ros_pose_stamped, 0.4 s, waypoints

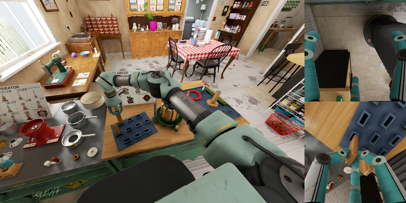R 595 23 158, 1 0 -100, -99 -13 -1, 7, tips 0 -19 148, 6 4 147, -7 4 147. L 294 380 363, 0 0 -100, 35 -93 0, 142, tips 0 82 147, 71 -41 147, -71 -41 147. Base. Head -22 43. Camera 103 -27 669, 68 -27 -69, -37 -93 0
right_pose: {position: {x: 0.5949, y: 0.0232, z: 0.1579}, orientation: {x: -0.752, y: 0.659, z: -0.003, w: 0.001}}
right_gripper: {position: 0.0069}
right_thumb: {thumb_x: 0.0000, thumb_y: -0.0194, thumb_z: 0.1479}
right_index: {index_x: 0.0062, index_y: 0.0039, index_z: 0.1469}
right_middle: {middle_x: -0.0065, middle_y: 0.0039, middle_z: 0.1470}
left_pose: {position: {x: 0.2936, y: 0.3799, z: 0.3629}, orientation: {x: -0.984, y: -0.180, z: 0.001, w: 0.001}}
left_gripper: {position: 0.1421}
left_thumb: {thumb_x: 0.0000, thumb_y: 0.0820, thumb_z: 0.1466}
left_index: {index_x: 0.0711, index_y: -0.0410, index_z: 0.1465}
left_middle: {middle_x: -0.0711, middle_y: -0.0410, middle_z: 0.1465}
base: {forward: 0.0000, left: 0.0000, turn_left: 0.000}
head: {pan: -0.377, tilt: 0.753}

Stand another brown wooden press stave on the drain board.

right_pose: {position: {x: 0.6010, y: -0.1034, z: 0.2489}, orientation: {x: -0.873, y: 0.487, z: -0.002, w: 0.001}}
right_gripper: {position: 0.0000}
right_thumb: {thumb_x: 0.0000, thumb_y: -0.0089, thumb_z: 0.1438}
right_index: {index_x: -0.0006, index_y: -0.0029, index_z: 0.1420}
right_middle: {middle_x: 0.0001, middle_y: -0.0023, middle_z: 0.1423}
left_pose: {position: {x: 0.2934, y: 0.3793, z: 0.3631}, orientation: {x: -0.984, y: -0.180, z: 0.001, w: 0.001}}
base: {forward: 0.0000, left: 0.0001, turn_left: 0.000}
